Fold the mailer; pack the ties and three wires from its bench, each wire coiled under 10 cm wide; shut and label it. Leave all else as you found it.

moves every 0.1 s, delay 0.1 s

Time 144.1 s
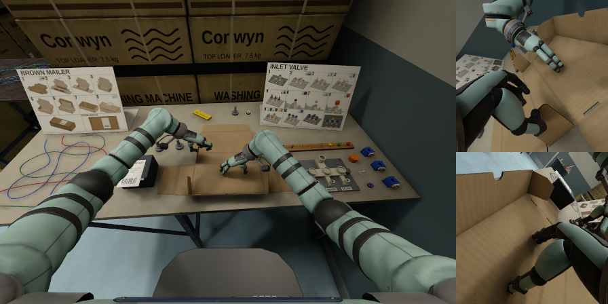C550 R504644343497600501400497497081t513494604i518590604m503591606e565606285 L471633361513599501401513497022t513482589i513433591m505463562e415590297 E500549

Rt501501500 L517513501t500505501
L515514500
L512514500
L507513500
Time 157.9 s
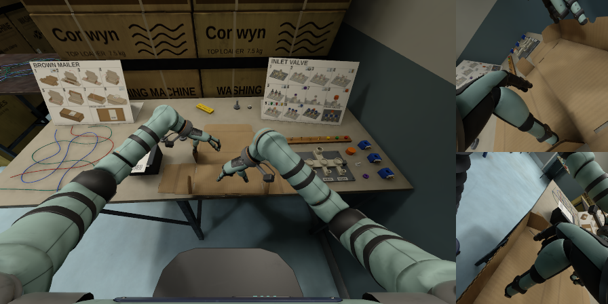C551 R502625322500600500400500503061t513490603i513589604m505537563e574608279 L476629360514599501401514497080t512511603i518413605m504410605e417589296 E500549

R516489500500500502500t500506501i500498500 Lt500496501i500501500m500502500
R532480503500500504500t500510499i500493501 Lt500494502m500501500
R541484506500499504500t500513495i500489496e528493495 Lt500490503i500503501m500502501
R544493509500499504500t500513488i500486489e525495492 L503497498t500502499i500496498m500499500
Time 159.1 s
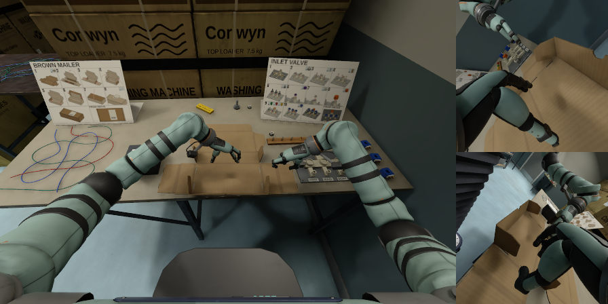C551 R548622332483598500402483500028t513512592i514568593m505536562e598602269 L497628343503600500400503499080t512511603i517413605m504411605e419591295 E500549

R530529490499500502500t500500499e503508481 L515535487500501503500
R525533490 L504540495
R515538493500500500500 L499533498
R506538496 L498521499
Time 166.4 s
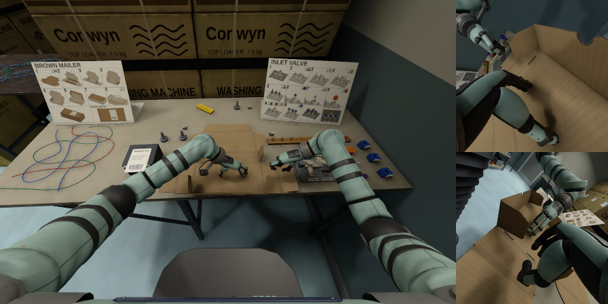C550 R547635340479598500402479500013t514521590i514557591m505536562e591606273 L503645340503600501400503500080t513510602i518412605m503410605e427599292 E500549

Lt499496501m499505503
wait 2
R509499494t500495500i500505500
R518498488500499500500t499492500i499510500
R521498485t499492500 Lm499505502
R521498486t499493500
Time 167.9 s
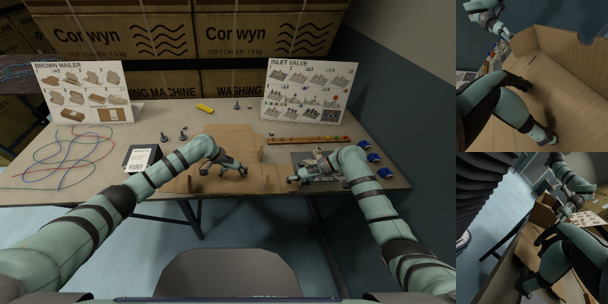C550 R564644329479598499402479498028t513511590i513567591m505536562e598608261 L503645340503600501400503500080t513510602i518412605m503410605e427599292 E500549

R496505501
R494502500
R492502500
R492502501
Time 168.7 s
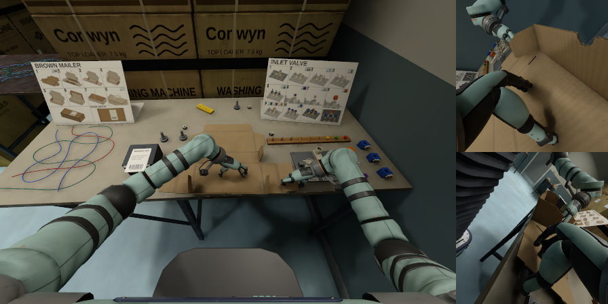C550 R559647329480598499402480498028t513511590i513567591m505536562e595609262 L503645340503600501400503500080t513510602i518412605m503410605e427599292 E500549

R498489501 Lt500496500
R497488500e501499500
R496487500e500500501
R496489501
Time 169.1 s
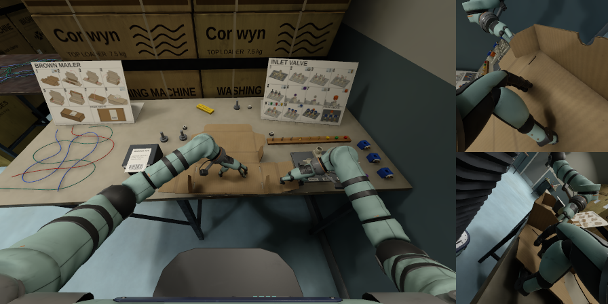C550 R558643329479598499402479498028t513511590i513567591m505536562e596609261 L503645340503600501400503500080t513509602i518412605m504410605e427599292 E500549

R497493501
R499497501
Lm499506502
hold
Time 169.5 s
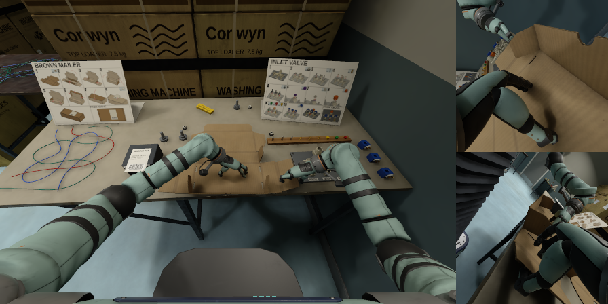C550 R556640329479598499402479498028t513511590i513567591m505536562e597609262 L503645340503600501400503500080t513509602i518412605m504410605e427599292 E500549

hold
Lt500497501
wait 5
R494495504
R489491508i500498500 Lm500505502
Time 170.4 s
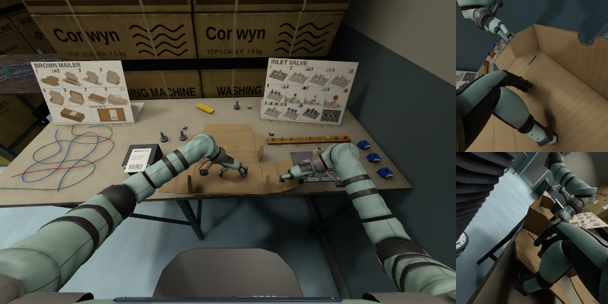C550 R556640329479598499402479498028t513511590i513567591m505536562e596609262 L503645340503600501400503500080t513509602i518412605m503411605e427599292 E500549

R488490511t500503500i500497500
R489491513t500508499i501493498m500500498
R489491515t501513498i502489497m500500497
R488493515t501513497i502489496
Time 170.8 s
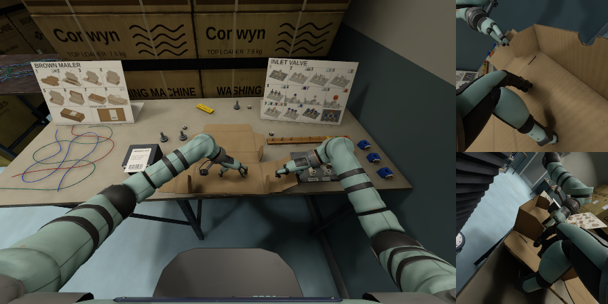C550 R552636333479598499402479498025t513513590i513564591m505536562e595607266 L503645340503600501400503500080t513509602i518412605m503411605e427599292 E500549

R488495513t501512497i501491497m500500497
R490497511t500506499i500497499m500500497
R495499509t500504500i500499501
R502502506t500500501i500502502m500500497 Lm499504503
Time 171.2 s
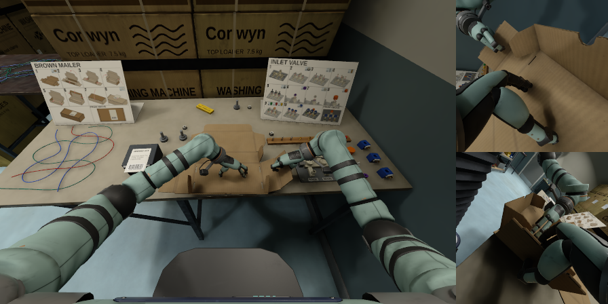C550 R547634338479598499402479498007t514525588i515553587m505536558e592606272 L503645340503600501400503500080t513509602i518412605m504411605e427599292 E500549

R508505503t500502499i500500501
R510506501m500500498
R507504501t500507498i501490497m500500498
Rt500498502i499501503m500500507
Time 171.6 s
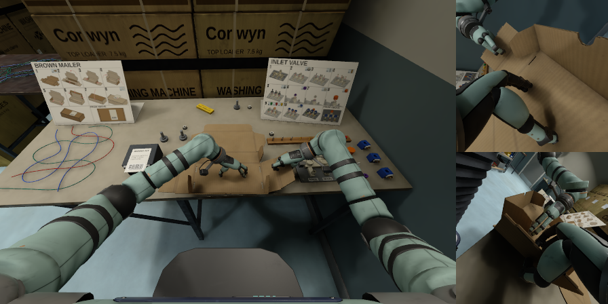C550 R549636340479598499402479498006t514526588i515553589m505536555e592605273 L503645340503600501400503500080t513509602i518412605m504410605e427599292 E500549

Rt500496503m500500508
Rt500496502i499502503
Ri500496501
hold
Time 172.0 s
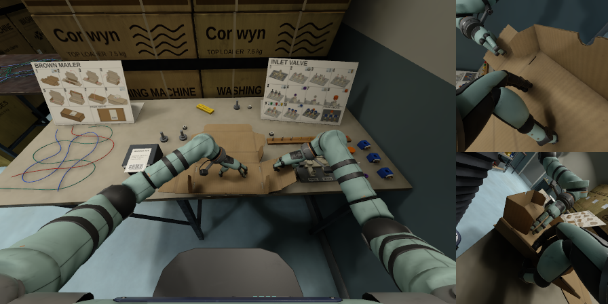C550 R550637340479598499402479498008t514524591i515553592m505536562e592605273 L503645340503600501400503500080t513509602i518412605m503410605e427599292 E500549

Ri501495500
Ri501495500
Ri501495500
Ri500495500 Lm499504501
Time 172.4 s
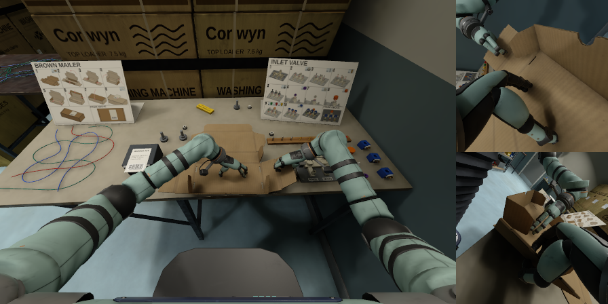C550 R550637340479598499402479498005t514524591i516547592m505536562e592605273 L503645340503600501400503500080t513509602i518412605m503410606e427599292 E500549

Rt500505499i500497498m500500499
Rt501510496i501494495m500500498
Rt502516493i503490491m500500497
Rt502515492i503489491m500500497
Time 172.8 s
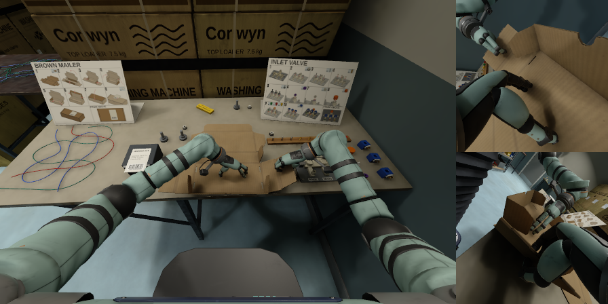C550 R550637340479598499402479498000t515527590i516542590m505536561e592605273 L503645340502600501400502500080t513509602i518412605m503410605e427599292 E500549

Rt502516492i503487491m500500497
Rm500500497 Lm499504503
R499492501500500504500i503486491
R496486501500500508500i503486490m500500497
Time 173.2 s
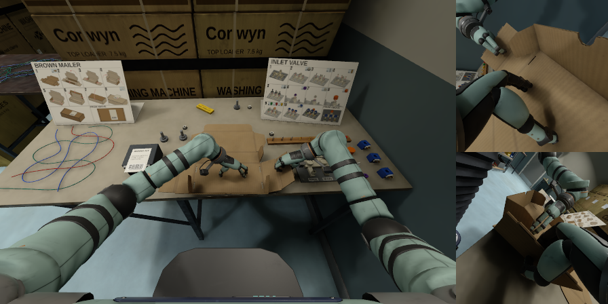C550 R550637340479598499402479498000t515530589i516543590m505536558e592605273 L503645340502600501400502500080t513509602i518412605m503410605e427599292 E500549

R494485501500501502500
R493487501500501493500t502516491i504484487
R492487500500500489500 Lm499505502
R491487500500500489500m500500498e500494508
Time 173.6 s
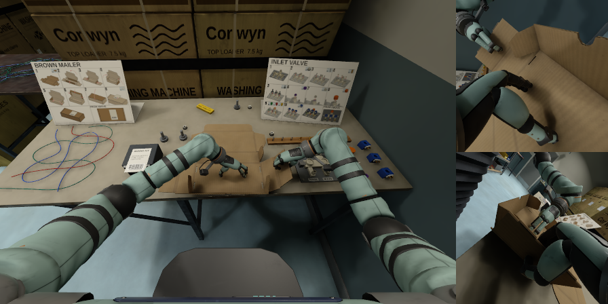C550 R547632339478598499403478499000t515530590i516542592m505537556e592605273 L503645340503600500400503500080t513509602i518412605m504410605e427599292 E500549

R490488501500500489500e498494509
R489487501501500488500
R488487500501500488500
R487487500500500489500m500500498 Lm499505503
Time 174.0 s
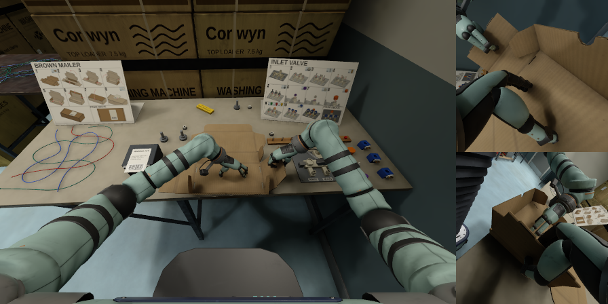C550 R542629339495600500400495498000t515530591i516542592m505538555e592602277 L503645340503600500400503500080t513509602i518412605m504410605e427599292 E500549

R487488500500501490500
R486489500501501490500
R484490500501500490500 Lt499498500
R482485500500500489500t503518487i504486488m500500498 Lm499506502
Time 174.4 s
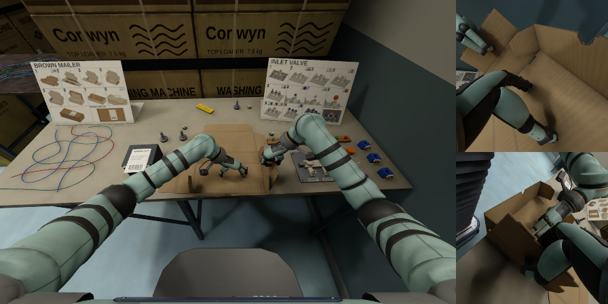C550 R537627339512599500401512498000t514529592i516541591m505538554e590599282 L503645339503600500400503500080t514508603i518412605m504410605e427599291 E500549

R479486500500500487500
R477493500501500486500e481491519
R479496500501500488500e481494515 Lm498506502
R484496499500500490500e486492513
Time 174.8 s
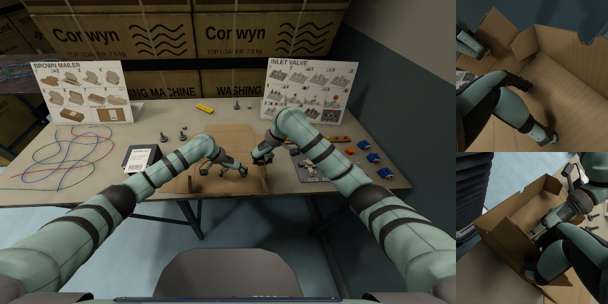C550 R529625339530595500405530498000t515529592i516540591m505539554e584595290 L503645339503600500400503500080t513509602i518412605m504410605e426599291 E500549

R490495499e493494508 Lt499497500
Re498497503
hold
hold
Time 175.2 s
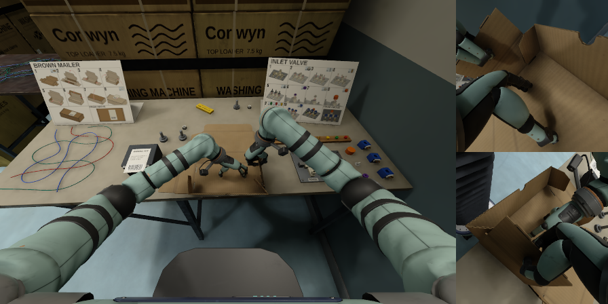C551 R526625339539592500408539498000t515529593i516540591m505539554e580593293 L503645339503600500400503500080t513509602i518412605m504410605e426599291 E500549

Lt498497501
R497497499t502517490i503489491m500499499
R501496500500500505500t501507496i501495496
R508494500500500510500t500499500i500500501m500500501
R513494500500501513500i500501501m500501500 Lt499497500
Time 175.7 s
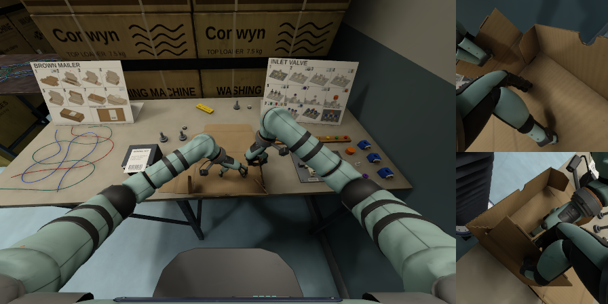C550 R527625339536593500407536498000t515528593i517539591m505539554e581594292 L503645339503600500400503500080t513509602i518412605m503410605e427599291 E500549

R514495500500501514500t500501499i500501500m500501500
R515497501500500514500t500501499i500501500m500500499
R517499501499500515500t500498499i499503501 Lm500507503
R517499501499500515500t500494499i498512501m500498503
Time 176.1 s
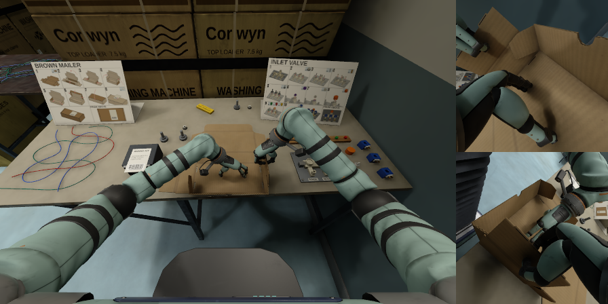C550 R532623340517599500401517498001t515526593i517540591m505540554e588597287 L503645340503600501400503500080t512508602i518412605m503409605e427599292 E500549

R517499501500500514500t500497498i499507501
R515499501500500514500t500498498i499508500m500497504 Lt500498501m500508503
R513498501499500513500t499495498i499509499m500500503 Lm500508502
R512498501499500512500t499496500i499508499m500500502
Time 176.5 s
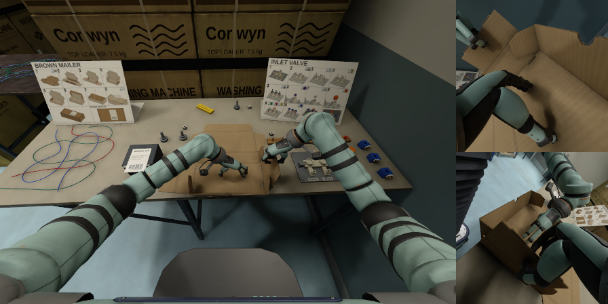C550 R539623340494600500400494498009t515522592i515549592m505537557e592600280 L503645340503600501400503500080t513508602i518412605m503409605e427599292 E500549

R512497501500500512500t499499500i499504500m500500504
R510490501500500511500t499496500i499506500
R508481500499500510500e504498498 Lt500497500
R505480500499500506500
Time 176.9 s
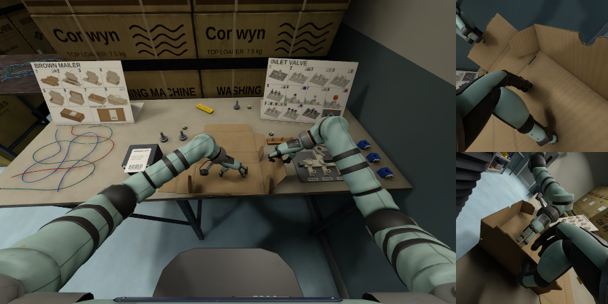C550 R543620340476597500403476498016t514519591i514557592m505537561e594601276 L503645340503600501400503500080t513509602i518412605m503410605e427599292 E500549

R502484501
R500490501t500501500 Lm500508503
Rt500502500
Rt500503500
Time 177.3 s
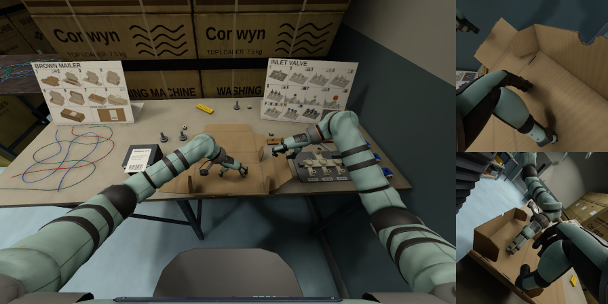C550 R544614340471596499404471498021t513515591i514561592m505537562e596600277 L503645340503600501400503500080t513508602i518412605m503410605e427599292 E500549

hold
Lt501498501
Lm500509503
Ri500501501m500500501
Rt501496506i500506508m499500509
Rt501487512i501516513m499507525
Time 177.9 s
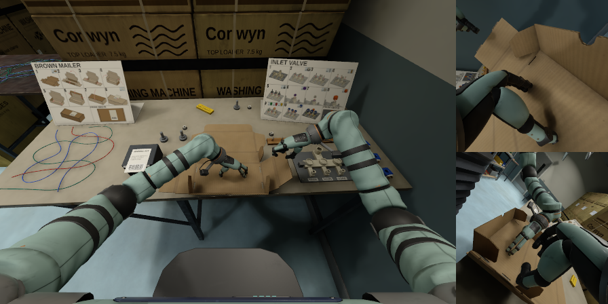C550 R544614340471596499404471498018t513518591i514562592m505537563e596600277 L503645340503600501400503500080t513509602i518412605m503410605e427599292 E500549

Rt501477512i502521511m498530539 Lm500508502
Rt501477507i504521504m499550533
Rt499483501i503512500m499545518
Rt498492499i502506499m500526504
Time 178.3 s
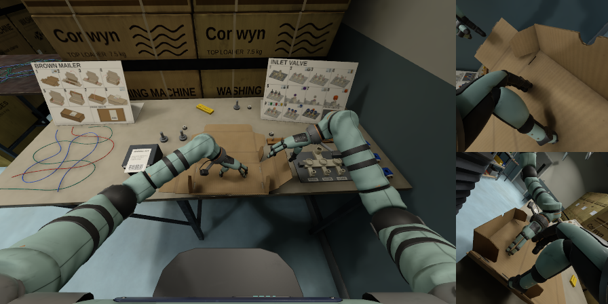C550 R544614340471596499404471498071t515495604i516586605m504571605e596600277 L503645340503600501400503500080t513509603i518412605m503410605e427599292 E500549

Rm500511500
hold
Rt500499500
hold
hold
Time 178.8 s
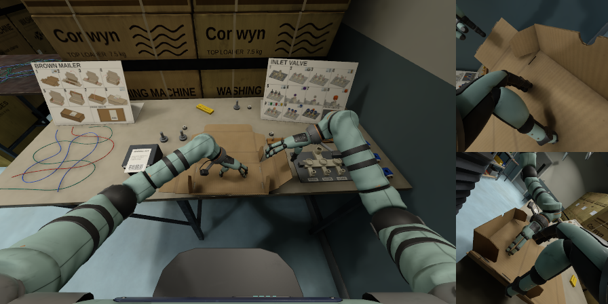C550 R544614340471596499404471498081t513489603i517589604m504589606e596600277 L503645340503600501400503500080t513509603i518412605m503410605e427599292 E500549

hold
hold
hold
hold
hold
hold
hold
hold
hold
hold
Lm500509503
hold
hold
Lt501498500
Lm500509502
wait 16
Lm499509503
hold
hold
hold
hold
Lm500510503
hold
hold
hold
hold
Lt502498500
Rt500505502i500495502m500498500 L498508499t500490504i500503501m500508501
Rt500506502i500494502m500499500 L498496499t500488503i500509501m500510500
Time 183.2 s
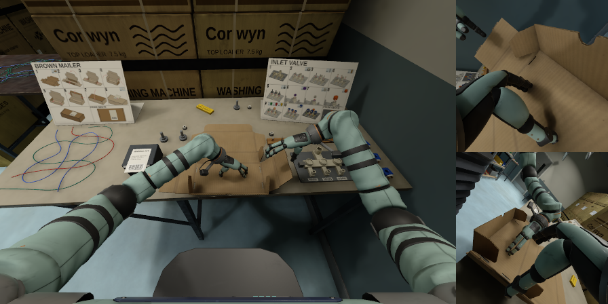C550 R544614340471596499404471498081t513489603i517589604m504589606e596600277 L503645340503600501400503500080t513509602i518412605m503410605e427599292 E500549

Rt500511502i500491502m500498500 L497482500t500485502i500512500m500513500
Rt500502500i500498500m500496499 L495469500499500502500t500488500m500511500
Rt500506501i500497501m500497500 L492464499499500501500t500492499i500504498m500511500
Rt500496499i500503499m500498500 L489464500t500491500i500506499m500512500
